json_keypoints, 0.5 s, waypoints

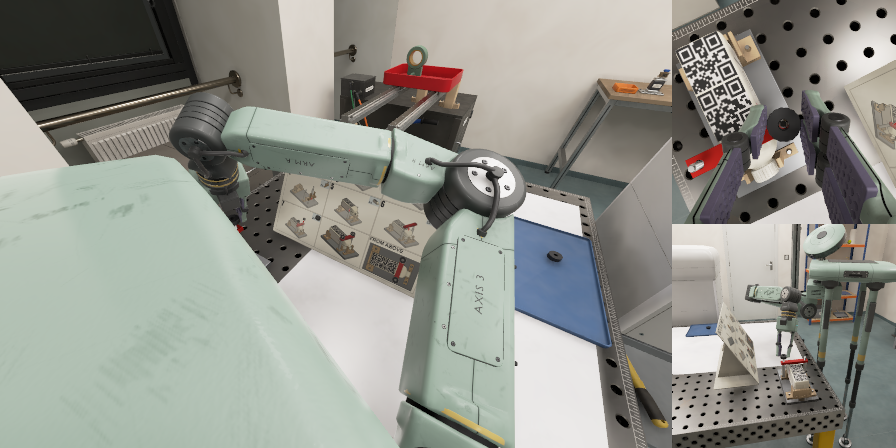R 287 545 147, 5 45 -89, 99 -11 0, 29. Base. Head 52 41. Camera 208 66 493, 46 59 -66, 79 -62 0
{"arm": {"points": [281.8, 490.6, 254.2, 263.2, 547.6, 147.5, 311.5, 542.2, 147.2]}, "base": [0.0, 0.0, 0.000], "head": [0.908, 0.724]}

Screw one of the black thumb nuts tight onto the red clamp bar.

{"arm": {"points": [281.8, 490.9, 242.2, 267.3, 547.3, 135.4, 307.5, 542.9, 135.2]}, "base": [-0.2, 0.1, 0.000]}
